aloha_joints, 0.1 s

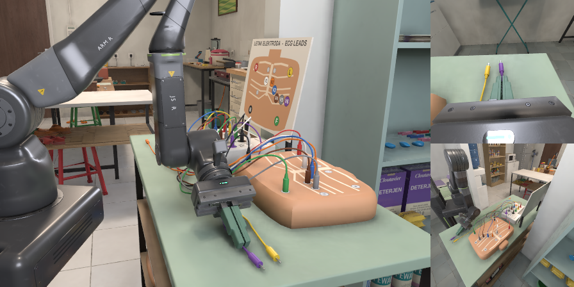R joints 72 59 119 -99 60 -2, 10 -440 18, -77 -40 -50, -46 89 0, 1. Torso joints 445. Camera -551 -450 342, 96 9 -26, 10 -100 0
[1.264, 1.029, 2.077, -1.724, 1.040, -0.040, 0.01, 0.445]

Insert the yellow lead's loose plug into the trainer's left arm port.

[1.264, 1.027, 2.077, -1.721, 1.039, -0.042, 0.13, 0.445]
